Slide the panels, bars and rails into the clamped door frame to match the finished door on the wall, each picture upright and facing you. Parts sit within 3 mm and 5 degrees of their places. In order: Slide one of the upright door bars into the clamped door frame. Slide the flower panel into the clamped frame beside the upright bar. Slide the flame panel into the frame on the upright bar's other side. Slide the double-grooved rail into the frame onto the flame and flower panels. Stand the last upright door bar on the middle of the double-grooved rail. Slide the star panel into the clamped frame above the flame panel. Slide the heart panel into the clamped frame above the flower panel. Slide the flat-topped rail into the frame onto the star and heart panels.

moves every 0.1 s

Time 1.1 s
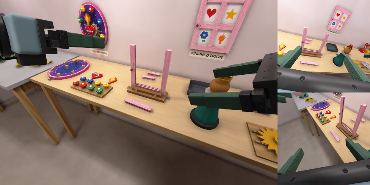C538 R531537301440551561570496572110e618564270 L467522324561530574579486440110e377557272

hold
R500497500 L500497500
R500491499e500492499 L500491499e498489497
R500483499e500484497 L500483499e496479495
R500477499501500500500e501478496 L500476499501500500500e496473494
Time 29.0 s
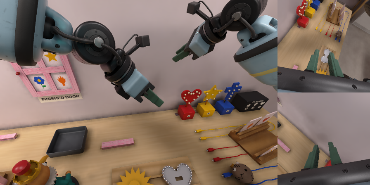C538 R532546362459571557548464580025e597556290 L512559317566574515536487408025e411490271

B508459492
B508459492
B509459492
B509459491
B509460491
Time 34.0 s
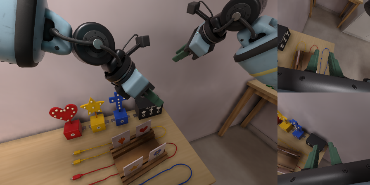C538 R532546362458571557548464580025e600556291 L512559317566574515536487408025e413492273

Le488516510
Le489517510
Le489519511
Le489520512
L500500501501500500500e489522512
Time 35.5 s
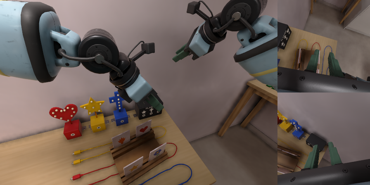C538 R532546362459571557548464580025e600556290 L513566317559579514534490407025e406509284

L504545501499503519500
L505551501499501523500
L506554500499499525500e560498510
L507554499497495525500e565504508
L508552499496492524500e566512506
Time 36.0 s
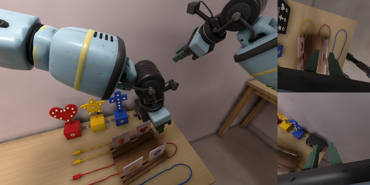C538 R532546362459571557548464580025e600556290 L516595317519598510538501408025e434510290

L509548498496490520500
L510539497496490514500
L507532497496492509500
L506522498498495506500e517520503
L503511499499497503500
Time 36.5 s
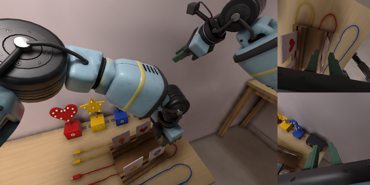C538 R532546362459571557548464580025e600556290 L521613316497600504550505414025e456523293

hold
hold
L500500500
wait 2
L503506498501501499500e497507503
L505513497501502498500e497514505
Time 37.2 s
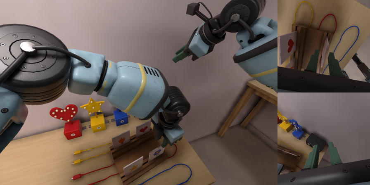C538 R532546363459571557548464580025e600556290 L521615316498600504550505414025e456525293

L504517498e499516504
L502517499500501499500e501512503
L501515500e503510502
L501515500e499513503
L500508501e499508502
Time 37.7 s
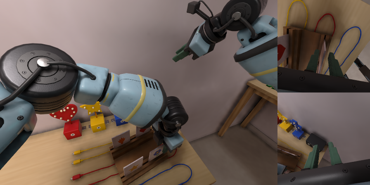C538 R532545362458571557548464580025e600555290 L522622315500600505549504413025e456531295

L499504500e499504501
hold
hold
hold
hold
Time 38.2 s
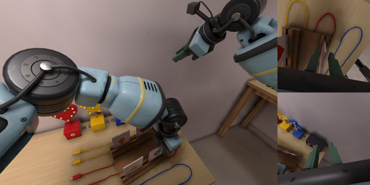C538 R532546362459571557548464580025e600556290 L522624315499600505549504413025e456533295

L500500500500500500475
hold
hold
hold
hold
hold
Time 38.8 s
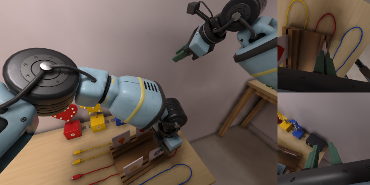C538 R532546362459571557548464580025e600556290 L522624315499600505549505413003e456533295

L501489499
L501477499
L500464498500501497500
L498456496499502495500
L492449494498504494500
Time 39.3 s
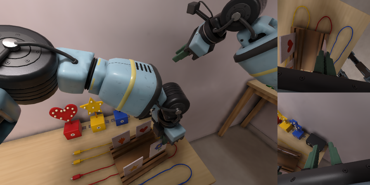C538 R532546362458571557548464580025e600556290 L522606314505600504547501412003e451524294

L484447491498506493500
L475450487499508493500
R498502499 L467454484499510494500
R490509493499498497500 L462458483499511497500e450479487
R481519487498495493500 L459460482499511499500e452480483
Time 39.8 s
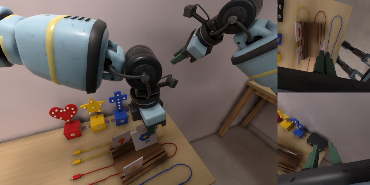C538 R529549360459573555545463581025e599556291 L505580306515599501531496405003e425511290

R472529481498492489500 L457462481500511501500
R467535477497489486500 L456463481500512503500
R463538475495487484500 L455463481500512505500
R463540473494485483500 L454463482501512506500
R463540472493483483500 L455464482501511507500e468496480
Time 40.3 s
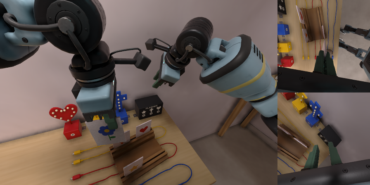C538 R510569347471586541514461591025e589559295 L481559295509600500509500400003e402503278

R463540472492482483500 L457465482500509508500e472499483
R463539473492481484500 L463471484500507507500
R462538473491481485500 L472478488500504505500
R463540472490481486500 L485489494499502504500
R463538473491482487500 L495496498
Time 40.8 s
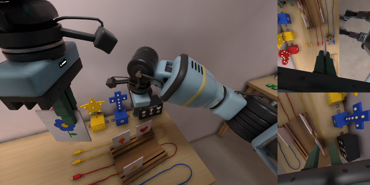C538 R490591332487598518471479593025e570561299 L466548289500600500500500400003e391503271

R464537474491483490500
R466534476492486492500
R473528480494489494500
R480520485496493496500
R489511492498497498500
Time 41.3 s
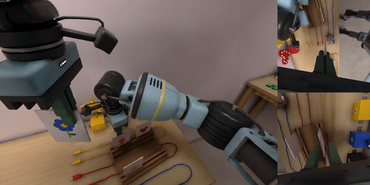C538 R475606321498600505450495586025e551565298 L466548289500600500500500400003e392502271

R497504498499499500500
hold
hold
hold
R499506496500501500500
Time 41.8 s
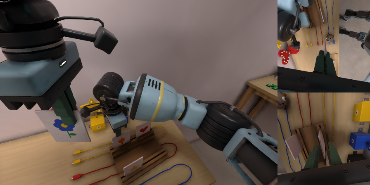C538 R475606321497600504450495586025e550566298 L466548289500600500500500400003e391502271

R499513492
R499517494500501501500
R499517498
R500517500
R500515501
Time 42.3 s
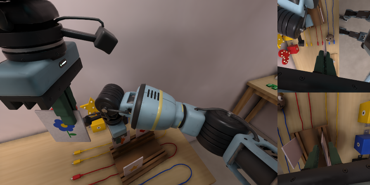C538 R474615319497600504451495587025e551570297 L466548289500600500500500400003e391502271

R500509501
R500503500
hold
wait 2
R500500500500500500475
hold
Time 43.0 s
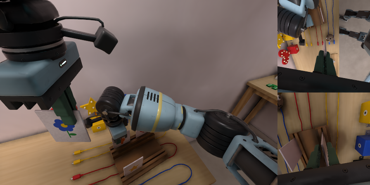C538 R474617319497600504451495587011e551572297 L466548289500600500500500400003e391502271

hold
hold
hold
hold
R500489500
R501477499499501499500
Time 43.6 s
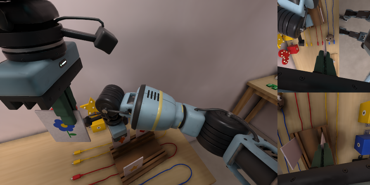C538 R474614319497600504451495587003e551571297 L466548289500600500500500400003e391502271

R504469497496505499500 L500500500
R508465497494509500500e504476506
R518459501491514499500e515460508
R529456504490518498500e523453507
R537457510492519498500e531456503
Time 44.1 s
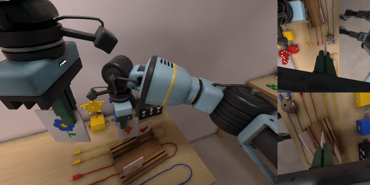C538 R482595319498600493470506595003e556554300 L466548289500600500500500400003e392502271

R542461516495518498500e533460500
R545466522499515498500e533466497
R546469525502512498500e532475495
R546471526505508498500e531477493
R544474526507506499500e530475491
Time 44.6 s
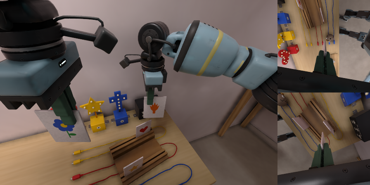C538 R509575332499600494496506600003e574537298 L466548288500600500500500400003e391502271

R536478521507504499500e524478491
R526484515505503499500e516490494
R514492509e508498497
Re502499499
hold
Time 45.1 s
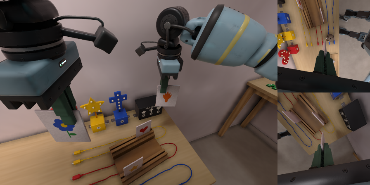C538 R518569337500600500500500600003e582531296 L466548288500600500500500400003e391502270

hold
hold
hold
hold
B500501500
B500503501
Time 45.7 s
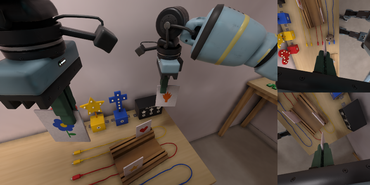C538 R518569337500600500500500600003e581531296 L466547288500600500500500400003e391502271

B499505501
B499506501
B499507501
B499508502
B498510502
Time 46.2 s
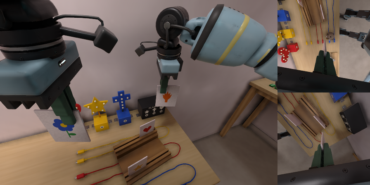C538 R518569337500600500500500600003e582531296 L466547288500600500500500400003e392502271

B498512502
B498513502
B498514502
B498515503
B498517503
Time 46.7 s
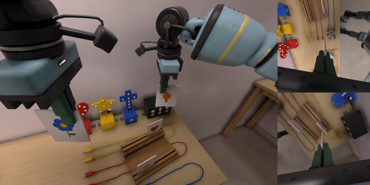C538 R518569337500600500500500600003e582531296 L466547288500600500500500400003e392502271

B497518503
B497519504
B497521504
B497522504
B496523504
